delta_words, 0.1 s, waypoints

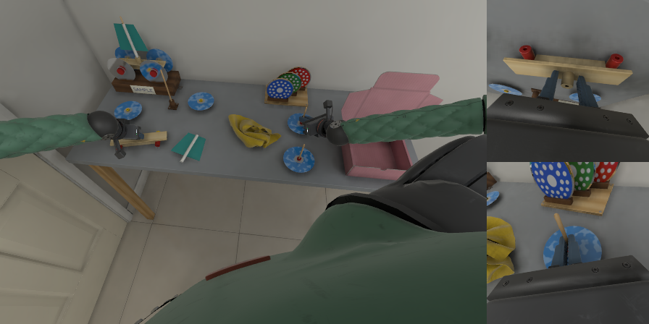R 251 705 667, -38 49 78, 90 0 43, 4. L -425 704 573, 2 86 51, -100 0 4, 36. Base. Camera 747, 0 84 54, 100 0 0

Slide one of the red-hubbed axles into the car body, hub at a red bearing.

R near 1 tipnear 1 cw 1 close 4 L right 1 near 1 close 36 B500500500
